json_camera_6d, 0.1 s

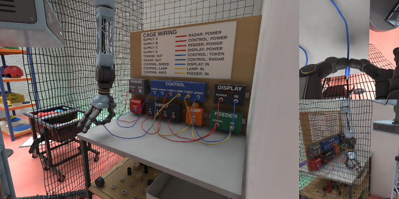R -264 136 879, -14 95 27, -68 10 -72, 0, tips 0 -14 157, 30 110 168, 0 8 160, -30 111 168. Base. Camera 390, 0 -98 -22
{"arm": {"position": [-0.264, 0.136, 0.879], "rotation": [0.716, 0.285, -0.637, -0.684, 0.104, -0.722], "gripper": 0.000, "thumb": [0.000, -0.014, 0.157], "index": [0.030, 0.110, 0.168], "middle": [0.000, 0.008, 0.160], "ring": [-0.030, 0.111, 0.168]}, "base": [0.000, 0.000, 0.000]}

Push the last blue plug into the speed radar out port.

{"arm": {"position": [-0.248, 0.105, 0.894], "rotation": [0.601, 0.304, -0.739, -0.791, 0.088, -0.606], "gripper": 0.000, "thumb": [0.000, -0.008, 0.155], "index": [0.030, 0.102, 0.173], "middle": [0.000, -0.001, 0.155], "ring": [-0.030, 0.106, 0.171]}, "base": [0.000, 0.000, 0.000]}
